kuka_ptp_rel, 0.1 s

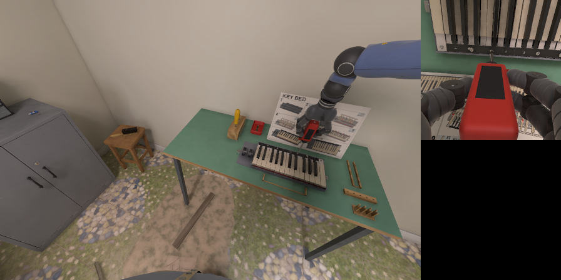R joints 118 45 -127 103 -68 6 68, 808 -363 187, 16 -6 -98, 23 97 -2, 36, tips 0 -30 176, 15 28 177, -15 28 177. Torso joints 687. Base. Camera 130 3 705, 71 14 -69, 19 -98 -1

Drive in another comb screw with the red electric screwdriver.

GRIP(21.0)
